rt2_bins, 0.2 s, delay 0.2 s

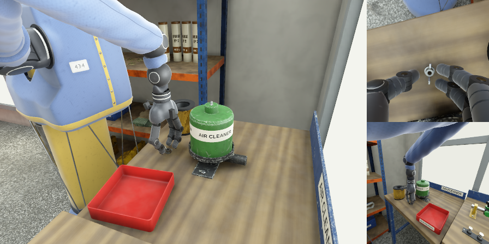R 530 10 34, 1 0 -100, 0 100 0, 29, tips 0 -27 177, 15 25 178, -15 25 178. Base. Camera 1050 -496 505, -58 67 -46, 77 63 -5

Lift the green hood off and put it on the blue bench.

0 129 129 167 128 128 128 177 128 126 128 128 130 128 128 131 128 128 128 128
